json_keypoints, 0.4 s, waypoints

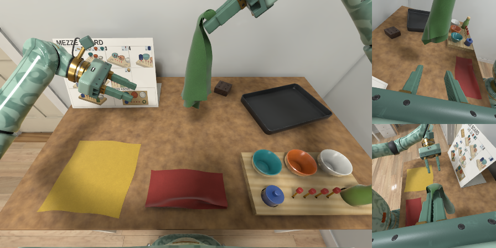R 521 -52 418, -1 76 -65, 100 1 0, 2. L 520 172 237, 0 -85 -52, -100 0 0, 45. Base. Head 0 52. Camera 151 0 543, 62 0 -78, 0 -100 0
{"right": {"points": [522.5, -144.1, 495.8, 510.5, -52.5, 418.4, 532.1, -52.3, 418.4]}, "left": {"points": [519.7, 274.6, 299.8, 487.4, 172.2, 237.2, 552.4, 172.4, 237.0]}, "base": [0.0, 0.0, 0.000], "head": [0.001, 0.901]}

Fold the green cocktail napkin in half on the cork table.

{"right": {"points": [523.2, -145.1, 494.9, 510.2, -52.9, 418.3, 533.9, -52.7, 418.2]}, "left": {"points": [519.6, 274.5, 300.1, 487.4, 172.2, 237.1, 552.4, 172.4, 237.1]}, "base": [0.2, 0.0, 0.000]}
